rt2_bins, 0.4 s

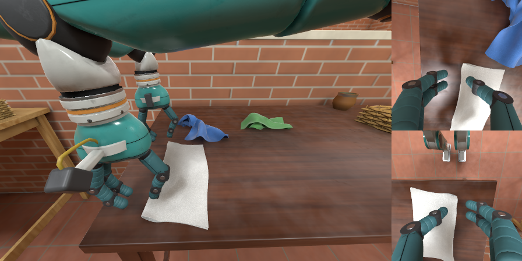R 348 100 53, 1 -7 -100, -8 99 -7, 33, tips 0 -26 146, 12 25 147, -12 25 147. L 551 108 55, 1 -7 -100, 9 -99 8, 33, tips 0 26 146, 12 -25 147, -12 -25 147. Base. Head 0 29. Camera 199 0 259, 88 0 -48, 0 -100 0

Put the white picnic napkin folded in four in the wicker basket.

0 132 104 141 140 127 174 184 128 128 128 128 128 128 128 128 128 121 128 140 139 129 174 183 128 128 128 128 128 128 128 128 128 128 128 128 128 128
